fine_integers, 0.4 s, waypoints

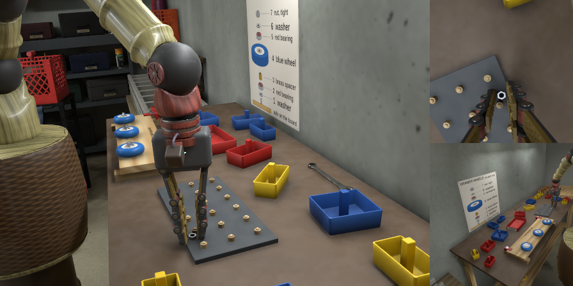R 348 -621 30, 0 0 -100, -92 39 0, 18. Base. Camera 176 -1215 387, 34 89 -31, 92 -38 -7
34772,-62091,3022,-17310,26197,-24,1834,0,0,0

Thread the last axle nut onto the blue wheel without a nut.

34745,-62079,3050,-17306,26195,-33,734,11,14,1
